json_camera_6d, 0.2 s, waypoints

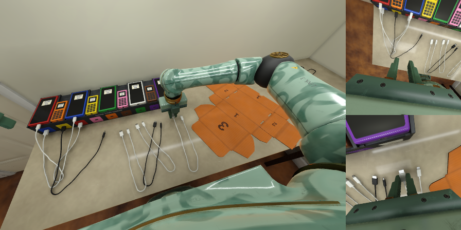R 0 0 563, 0 55 83, 96 -23 16, 15. L -402 23 264, 0 56 83, 96 -23 15, 25. Base. Camera 1267, 0 -56 -83
{"right": {"position": [0.000, 0.000, 0.563], "rotation": [-0.281, -0.799, 0.532, 0.960, -0.234, 0.156], "gripper": 0.015}, "left": {"position": [-0.402, 0.023, 0.264], "rotation": [-0.277, -0.799, 0.534, 0.961, -0.231, 0.153], "gripper": 0.025}, "base": [0.000, 0.000, 0.000]}

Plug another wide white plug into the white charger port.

{"right": {"position": [-0.014, -0.009, 0.576], "rotation": [-0.274, -0.804, 0.528, 0.962, -0.228, 0.151], "gripper": 0.008}, "left": {"position": [-0.401, 0.022, 0.265], "rotation": [-0.277, -0.799, 0.534, 0.961, -0.231, 0.153], "gripper": 0.025}, "base": [0.000, 0.000, 0.000]}
